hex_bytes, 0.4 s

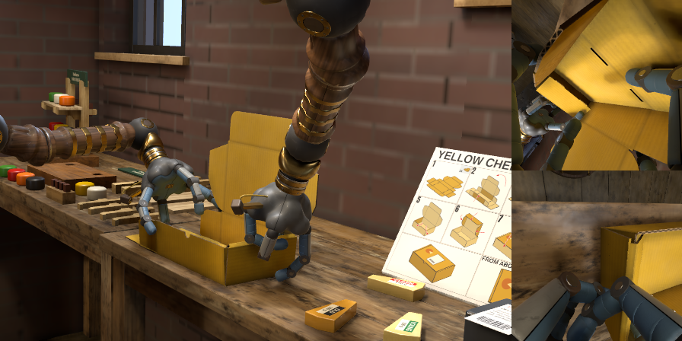R 24 411 1373, -27 92 27, 16 -24 96, 71, tips 0 20 153, -27 1 110, -18 110 170, -44 0 179. L -136 387 1611, 49 63 -60, -40 78 49, 93, tips 0 65 177, 100 5 177, 0 -47 179, -105 -3 177. Base. Camera 452, 1 16 99, 100 -4 0

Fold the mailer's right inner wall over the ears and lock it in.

84784182D800800800BD08008008008008008007D680E7EA80080080080080080080080080061E8008008007E57DB817800800800800800800800800800
